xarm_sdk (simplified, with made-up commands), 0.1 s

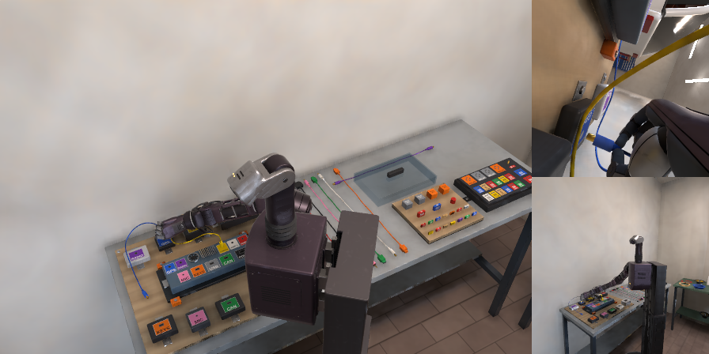R 582 -324 73, 88 -26 -40, 33 93 13, 0, tips 14 30 91, 16 43 92, 6 38 53, -8 36 47, -18 36 43. Base. Camera -143 692 1311, 23 -72 -65, -97 -25 -6
arm.set_servo_cartesian([581.5, -324.4, 73.4, 161.7, 65.2, 143.7])
arm.set_gripper_position(0)
arm.move_thumb(13.6, 29.6, 90.8)
arm.move_index(15.9, 43.4, 91.8)
arm.move_middle(5.8, 37.9, 52.6)
arm.move_ring(-8.4, 36.2, 46.9)
arm.move_little(-18.4, 35.5, 42.8)
base.move(0.0, 0.0, 0.0)

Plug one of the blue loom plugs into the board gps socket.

arm.set_servo_cartesian([581.7, -324.2, 72.6, 161.8, 65.2, 143.7])
arm.move_thumb(15.5, 37.1, 87.1)
arm.move_index(17.4, 36.9, 88.0)
arm.move_ring(-8.7, 36.0, 46.2)
arm.move_little(-18.1, 35.5, 42.7)
base.move(-0.1, 0.0, 0.0)
